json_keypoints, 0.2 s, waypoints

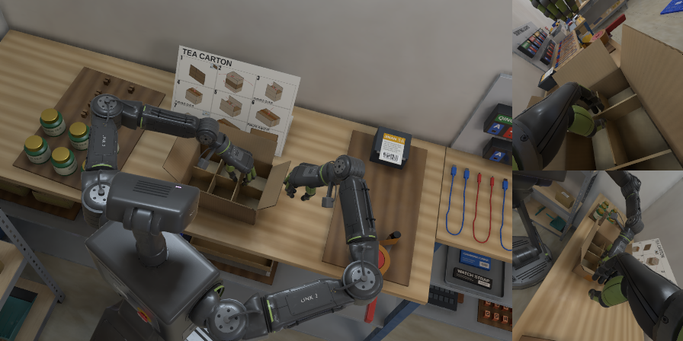R 473 -93 245, -1 0 -100, -32 95 0, 18, tips 15 30 125, 21 63 125, 4 63 125, -12 64 121, -28 66 109. L 461 116 97, -2 -8 -100, -44 90 -6, 15, tips 15 -31 124, 24 -62 125, 7 -61 125, -10 -40 61, -22 -40 55. Base. Camera -219 -421 1582, 43 30 -85, 66 -75 7
{"right": {"points": [473.3, -92.8, 364.8, 478.7, -110.7, 244.7, 466.5, -74.9, 244.8], "thumb": [14.8, 30.4, 124.7], "index": [21.2, 63.0, 125.4], "middle": [3.9, 63.4, 124.9], "ring": [-12.2, 64.4, 121.4], "little": [-28.1, 66.3, 109.5]}, "left": {"points": [463.1, 125.4, 217.1, 453.5, 131.5, 96.3, 468.9, 100.3, 98.6], "thumb": [15.5, -31.4, 124.2], "index": [23.7, -61.6, 125.4], "middle": [6.7, -61.0, 124.7], "ring": [-9.8, -40.1, 60.9], "little": [-21.9, -40.0, 54.5]}, "base": [0.0, 0.0, 0.000]}

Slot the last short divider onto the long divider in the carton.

{"right": {"points": [473.3, -92.8, 364.7, 478.7, -110.7, 244.7, 466.6, -74.9, 244.7], "thumb": [14.7, 30.3, 124.5], "index": [21.1, 62.9, 125.5], "middle": [3.9, 63.6, 125.0], "ring": [-12.2, 64.8, 121.4], "little": [-27.9, 67.0, 109.4]}, "left": {"points": [463.2, 125.3, 217.3, 453.8, 131.0, 96.6, 468.8, 100.5, 98.8], "thumb": [15.5, -32.4, 124.2], "index": [24.2, -62.5, 126.0], "middle": [6.6, -61.0, 124.9], "ring": [-9.9, -40.3, 62.1], "little": [-20.9, -39.0, 58.5]}, "base": [0.1, 0.0, 0.000]}
